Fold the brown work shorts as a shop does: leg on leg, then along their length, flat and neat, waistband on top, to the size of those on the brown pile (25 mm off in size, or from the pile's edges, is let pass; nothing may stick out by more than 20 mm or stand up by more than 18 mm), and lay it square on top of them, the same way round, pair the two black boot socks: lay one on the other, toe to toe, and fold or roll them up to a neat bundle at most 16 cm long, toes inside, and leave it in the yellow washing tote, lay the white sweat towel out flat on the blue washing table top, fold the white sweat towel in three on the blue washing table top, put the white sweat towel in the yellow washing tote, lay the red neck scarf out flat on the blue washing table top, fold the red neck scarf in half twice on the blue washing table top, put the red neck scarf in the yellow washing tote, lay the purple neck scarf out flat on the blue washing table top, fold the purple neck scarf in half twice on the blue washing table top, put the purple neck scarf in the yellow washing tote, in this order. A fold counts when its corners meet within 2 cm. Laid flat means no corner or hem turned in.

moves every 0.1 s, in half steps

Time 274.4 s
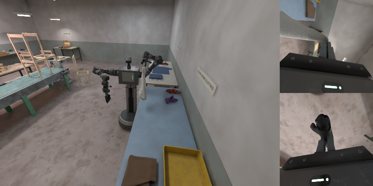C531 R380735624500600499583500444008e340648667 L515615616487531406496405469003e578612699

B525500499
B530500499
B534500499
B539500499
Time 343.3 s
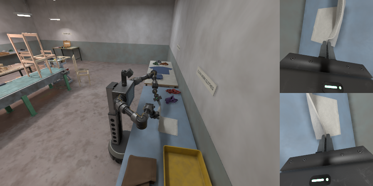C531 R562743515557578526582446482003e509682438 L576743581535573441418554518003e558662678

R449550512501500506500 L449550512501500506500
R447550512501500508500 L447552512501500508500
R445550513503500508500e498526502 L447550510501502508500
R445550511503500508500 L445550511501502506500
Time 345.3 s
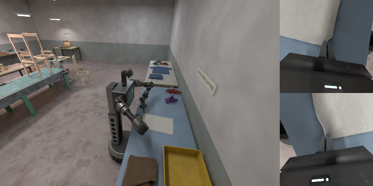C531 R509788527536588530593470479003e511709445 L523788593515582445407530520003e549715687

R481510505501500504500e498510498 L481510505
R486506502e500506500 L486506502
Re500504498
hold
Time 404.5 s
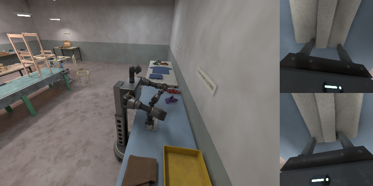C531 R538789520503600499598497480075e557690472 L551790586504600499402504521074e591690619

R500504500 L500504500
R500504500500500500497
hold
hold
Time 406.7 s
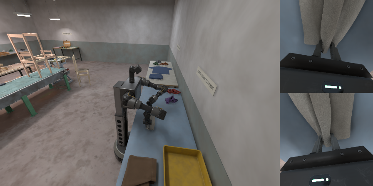C531 R533790521511599498597489480026e559694479 L546790587511599497403511520025e589693611

R492500501499500494493 L490502504501500494494
R492500501497500494500 L492502501499500492500
R492502501497500492492 L492502503499500492494
R492502501496500490500 L492502503499500492500
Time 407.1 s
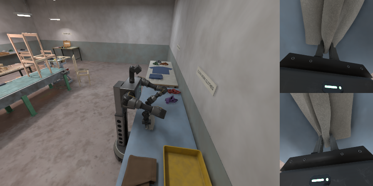C531 R531790521516599497597484480020e560695484 L544790587516599497403516520018e587695605

R492500501498500490500 L492500503499500492500
L496500501499500494500
L498502500
hold
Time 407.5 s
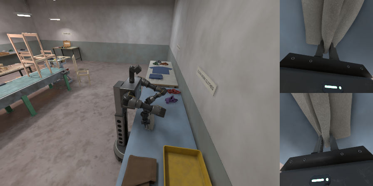C531 R530790522520598496596480480020e560696490 L544790587520598496404520520018e585696600

hold
R500500500500500502510 L500502500500500502510
R500502500502500510500 L502502500503500508505
R502502500503500516508 L504502499504500515511
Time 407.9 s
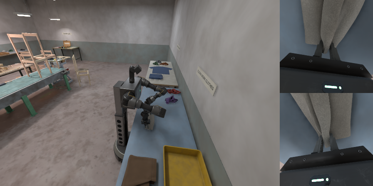C531 R530790522517598497596482480024e560696487 L544790587518598497404518520023e586695602

R506502497503500518500 L508504499503500518500
R508502499504500515506 L510504498503500516512
R508504499504500510500 L510502498502500512500
R508504499501500506514 L510502496501500508507
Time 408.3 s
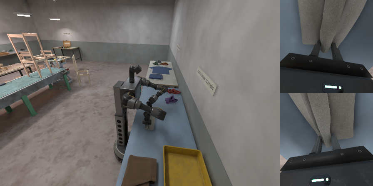C531 R531790521507600499598493480031e558694476 L545790587507600499402507520035e589694613

R508504497501500506500 L510504498501500504500
R510502498501500504507 L510504498501500504507
R510504498500500502500 L512504498
R510504498500500502507 L512502498500500502508
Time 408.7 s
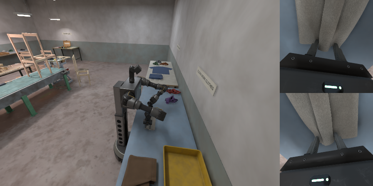C531 R533790521505600499598495480049e557693474 L547790586504600499402504520049e590693616

R510504498 L510504498
R510504496500500502508 L510504498500500502507
R510504496 L512504498
R512504496500500502507 L512504498500500502507
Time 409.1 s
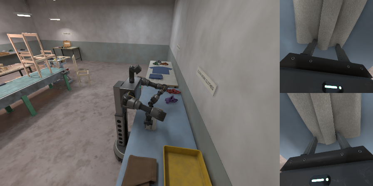C531 R534790521503600500598497480063e557693472 L548790586503600499402503520063e590692618

R512504498 L512502498
R510504498500500500507 L512504498500500500508
R510504496 L512504498
R510504496500500502507 L510504498500500502507
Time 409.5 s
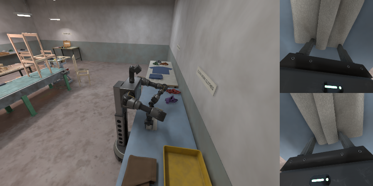C531 R536790520504600500598496480076e557692471 L550790586503600499402503520076e591692620

R510504496 L512504498
R510504498 L512504498
R508504499
L506504501
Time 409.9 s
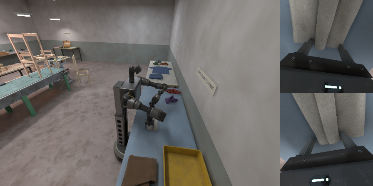C531 R538790520503600500598497480083e556692470 L551790585502600499402502521083e591691621

hold
R502504500500502502503 L504504501502498500503
hold
hold
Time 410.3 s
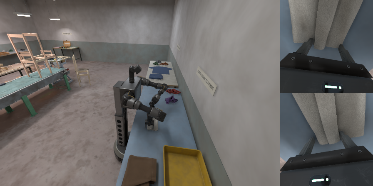C531 R538790520503600500598497480083e556692470 L552790585503600500402503520085e591691620

L502504500500500502500
hold
hold
hold
R502502500 L502502500
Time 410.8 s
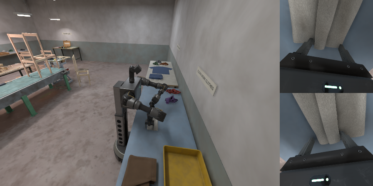C531 R538790520503600500598497480085e556692470 L552790585503600500402503520085e591691621

R502500500 L502498500500500502497
R504496499 L504494499
R504490497498500502496 L506490501500500502496
R506484497 L506486501
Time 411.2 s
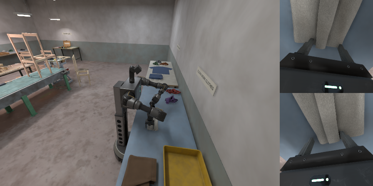C531 R539789520502600500598498479086e557690470 L552789585502600500402502520082e591690621

R506480499500498502486 L506480499500500502490
R510476498 L510476496
R514476498500500502481 L514474496500500502482
R520480497501500504500 L520480497501500504500
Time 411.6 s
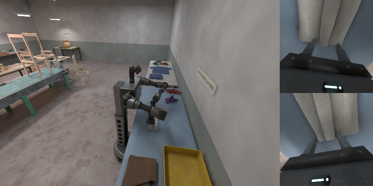C531 R541784519501600500598499480058e557686469 L554784585501600500402501520058e592685622

R526486496501500504476 L526486496501500504477
R529494493501500504500 L530492495501500504500
R531498493501500504476 L531496493501500504475
R531498493501500504500 L531500493501500504500
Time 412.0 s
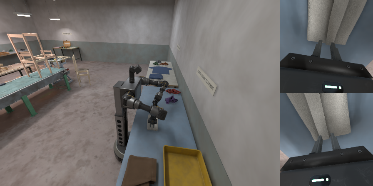C531 R546783518498600500598502480020e556683466 L560782584498600500402498520021e593682626

R529500493501500504487 L531502493501500504486
R526510496501500506500 L526510496501500506500
R520518497501500508500 L520518497501500508500
R510522498 L510522498
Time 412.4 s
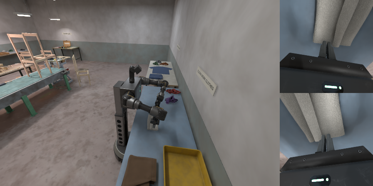C531 R552784517493600501598507480005e556683465 L565784583493600501402493520004e593682628

R504522499 L504522499
R500520500 L500520500
R498516500 L498516500
R500510500e500504502 L498510500
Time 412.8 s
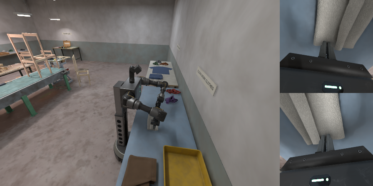C531 R552788517493600501598507480005e555686465 L566788583493600501402492520004e593686628

R500506500500500500497e503498504 L500506500
hold
R500502500500502500505
R500502500500502500507
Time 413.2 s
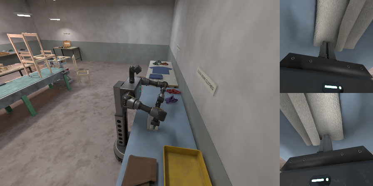C531 R552789517493600501598507480000e556686466 L566789583493600501402493520004e592686628

R500502500500500500500
hold
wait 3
R500504500 L500504500
hold
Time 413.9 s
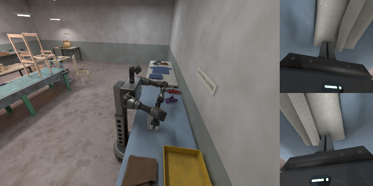C531 R552789517493600501598507480004e556686466 L566789583493600501402493520004e592686628

R500504500 L500504500
R500504500 L500504500
L500506500
R500504500
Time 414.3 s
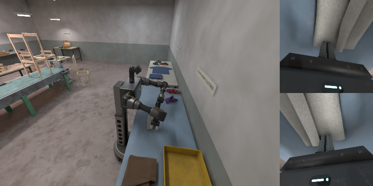C531 R552790517493600501598507480004e556686466 L566790583493600501402493520004e592687628

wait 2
R498504500500500502508 L498504500502500500508
R494504501 L494504501502500502500
R490504502502500502515 L490504502500502502515
R490504502502500500500 L490506502500500500500
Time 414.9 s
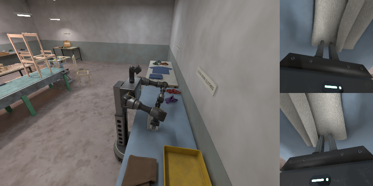C531 R551790517492600502598508480018e556687466 L565790583492600502402492520019e592687627

R492506501499500496508 L492506501500500498508
R490506502 L490506502499500496500
R492504501500500498507 L492506503499500496508
R490504502500500498500 L490506504
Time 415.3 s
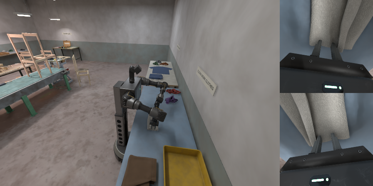C531 R550790518494600501598506480032e555687465 L563790583495600501402495520032e592688627

R490506500500500498508 L492504503500500498508
R488506500 L490506504
R490504502498500498508 L490506504502500498508
R490506502 L488506504
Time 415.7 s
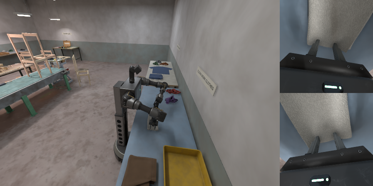C531 R548790518496600501598504480047e556688466 L561790583497600501402496520047e592688626

R490506502500500500507 L490506502500500500507
R488504502 L490506502
R490504502500500500508 L490506504500500500508
R490506502 L488506504
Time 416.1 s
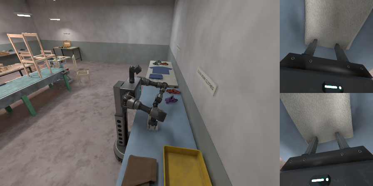C531 R547789518497600501598503480059e556688466 L560790584497600501402497520060e592689626

R488506502500500500509 L490504504500500500508
R486506502 L490506504
R490504502500500500507 L492506503500500500508
R490504502 L490506502
